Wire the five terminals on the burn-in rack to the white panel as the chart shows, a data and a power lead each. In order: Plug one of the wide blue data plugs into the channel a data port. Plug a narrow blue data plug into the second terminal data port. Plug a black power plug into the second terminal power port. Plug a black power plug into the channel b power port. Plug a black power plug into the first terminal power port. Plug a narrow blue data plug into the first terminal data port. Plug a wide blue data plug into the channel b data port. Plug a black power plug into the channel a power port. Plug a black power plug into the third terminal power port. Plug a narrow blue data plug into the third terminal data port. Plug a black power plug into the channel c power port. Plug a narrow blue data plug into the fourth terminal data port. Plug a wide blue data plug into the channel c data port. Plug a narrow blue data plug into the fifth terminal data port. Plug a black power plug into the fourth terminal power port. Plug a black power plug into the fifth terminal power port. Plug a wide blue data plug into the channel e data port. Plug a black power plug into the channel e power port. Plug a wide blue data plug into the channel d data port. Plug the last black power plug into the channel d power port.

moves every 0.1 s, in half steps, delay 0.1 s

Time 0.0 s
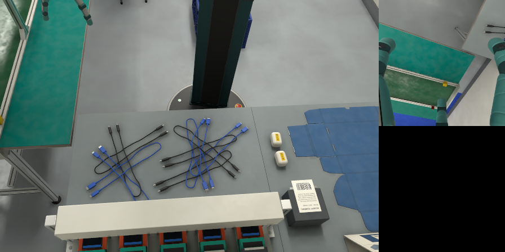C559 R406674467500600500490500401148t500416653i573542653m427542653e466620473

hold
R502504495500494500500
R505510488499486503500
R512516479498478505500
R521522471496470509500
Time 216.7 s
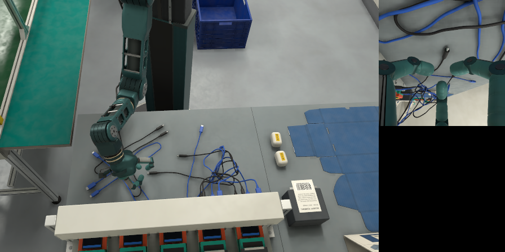C559 R469757358551585515516473595028t500478636i519511636m481511636e456724427

R500464514500506498500
R498470512503516492500t500503499i495497498m504497498
R499486508508526487500t500500499i499500500m501500500
R499494504508532485500t500503499i496498498m504498498
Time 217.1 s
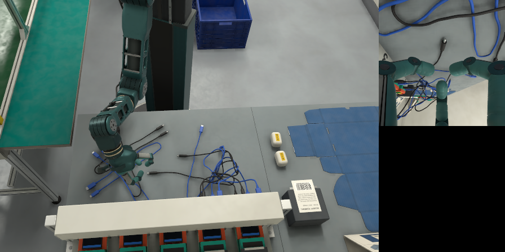C559 R469751360555583512523472593023t500480636i517510636m483510635e456724429

R497496504508534485500t500501501i500500501m500500501
R499496504508534487500t500501500i498499499m502499499
R499496504508532485500t500504498i494497497m505497497
R499496504508532485500t500500501i501500501m499500501
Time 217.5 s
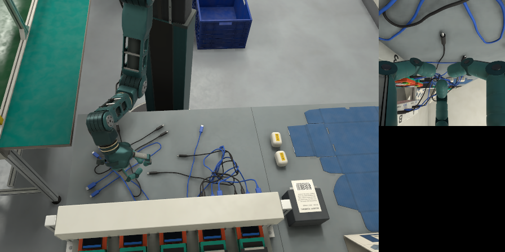C559 R469750360565576501542463583020t500481636i515509635m485509635e456726433

R499496504508534485500
R501496504508534485500
R501496506508532485500t500499500
R499498506508532485500
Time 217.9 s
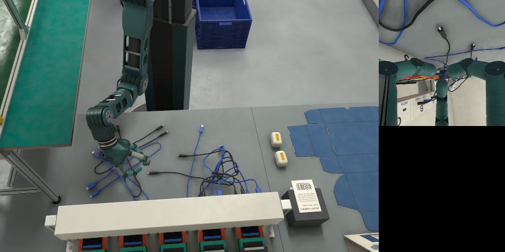C559 R470749361572568488556453568020t500481637i516509636m484509636e456728438

R499498504507532483500
R501496504507532483500
R501496504507532483500
R501498504509532483500
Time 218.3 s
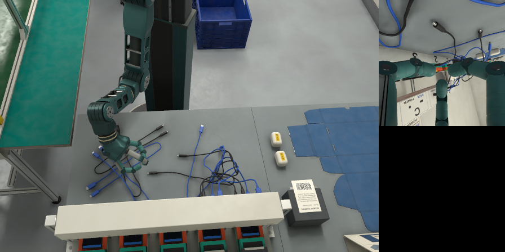C559 R470748361576560473564442551021t500481636i516509636m484509636e458730444

R501498504509532483500
R501498504507532483500
R503498505507532483500
R503498505509532483500
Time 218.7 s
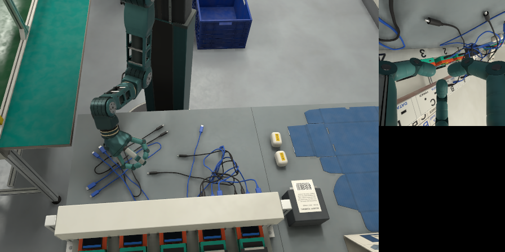C559 R470747362575552458565431532021t500481636i516509636m484509636e460731450

R503496505509532483500
R503498507507532483500
R503498505507532481500
R503498505507532481500
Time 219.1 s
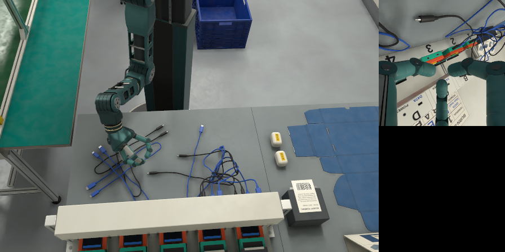C559 R470747363569545443561422512021t500481636i516509636m484509636e462732456

R505498505509530481500
R505498505509530483500
R505500505509530483500
R505498505507532481500
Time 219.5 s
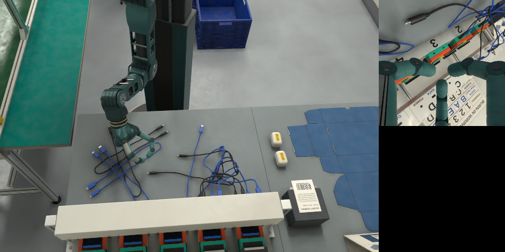C559 R471746363561541432552415496021t500481636i516509636m484509636e464732460

R505498505507532481500
R506498503507530481500
R506500503509530481500
R506500503509530481500
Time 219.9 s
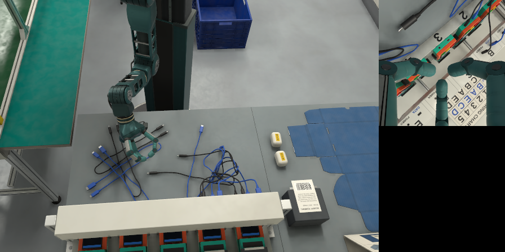C559 R472746364548536420535409479021t500481636i516509636m484509636e466732466

R505500505509530481500
R505500505507532479500
R508500503507532479500
R508500503509530481500
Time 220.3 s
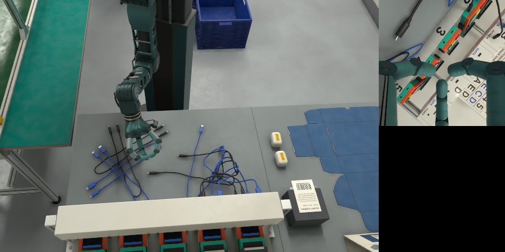C559 R473746364533536413514407467021t500481636i516509636m484509636e466732470

R506500503509530481500
R506500503509530481500
R508500503507530481500
R508500503507530481500
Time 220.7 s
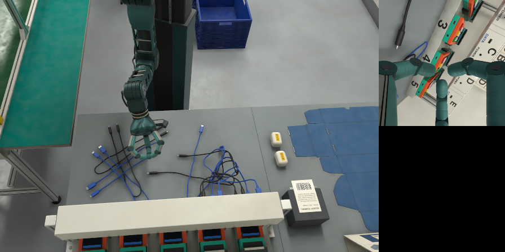C559 R474746365518538409493408461021t500481636i516509636m484509636e465732472

R508500503507530479500
R506500501507530479500
R506502501509530481500
R508500501509532481500
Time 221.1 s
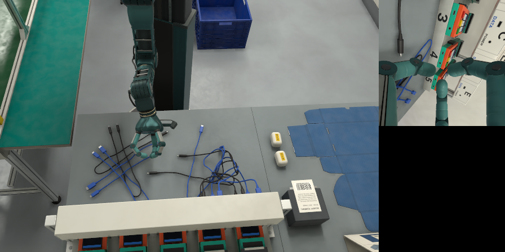C559 R475746365503541409471413460021t500481636i516509636m484509636e464732472

R508500501507532481500
R506502501507530481500
R506502501507530479500
R506502501507530479500
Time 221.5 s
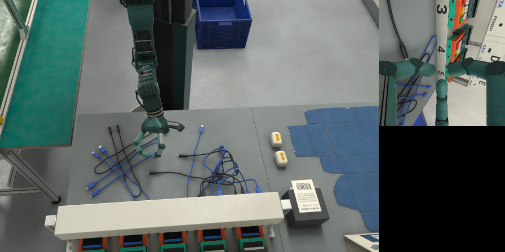C559 R476746366488547412450421465021t500481636i516509636m484509636e464732469

R506502499507530481500
R506502499507532481500
R506500499507532481500
R506500501507530481500
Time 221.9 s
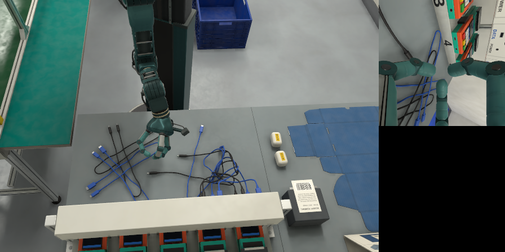C559 R477747366475554419432431475021t500481636i516509636m484509636e465732465

R504502501507530481500
R504502499505532481500
R504502499505532481500
R506502499507530481500
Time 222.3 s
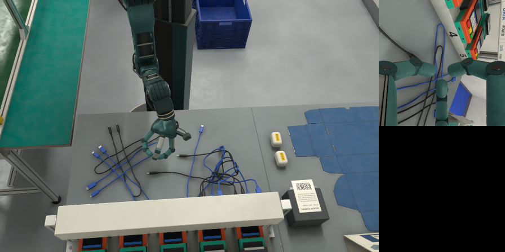C559 R478748366466561429418443490021t500481636i516509636m484509636e466732461

R504502499507530481500
R504502499507532481500
R504502499505530482500
R502502498503518490500
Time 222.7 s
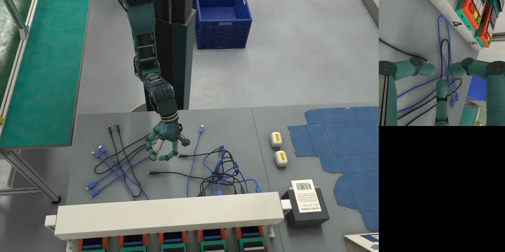C559 R478748366460569439411454506021t500481636i516509636m484509636e467732457

hold
hold
R500500500501512492500
R502502498504526484500
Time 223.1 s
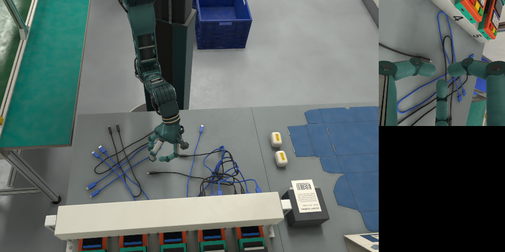C559 R479749366459572444410458513021t500481636i516509636m484509636e468732455

R503502496507532481500
R505502497507532481500
R503504496507532481500
R503502496507532483500
